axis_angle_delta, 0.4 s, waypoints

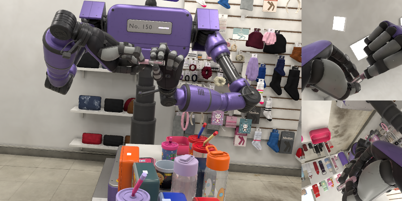R 770 -8 369, 19 98 -2, -78 14 -61, 3, tips 30 59 195, 31 99 199, 11 79 110, -18 75 98, -39 74 89. L 769 39 370, 98 -18 11, 10 -2 -99, 14, tips 27 -61 218, 41 -101 219, 11 -101 219, -18 -75 98, -39 -73 89. Camera 1954 2 455, -98 2 -20, 1 100 7

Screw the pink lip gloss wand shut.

right position: 0.3 0.1 0.3; rotation: 0.20 0.98 0.00 46.9; gripper: 0.0; thumb: 0.0 0.4 -0.1; index: 0.1 -0.4 -0.2; middle: 0.0 0.0 0.0; ring: 0.0 0.0 0.0; little: 0.1 0.0 0.0
left position: 0.1 0.0 0.0; rotation: -0.40 -0.34 0.85 0.2; gripper: 0.0; thumb: 0.2 -1.4 -0.4; index: -0.1 0.6 -0.2; middle: 0.0 0.7 -0.3; ring: 0.0 0.0 0.0; little: 0.1 0.1 0.0
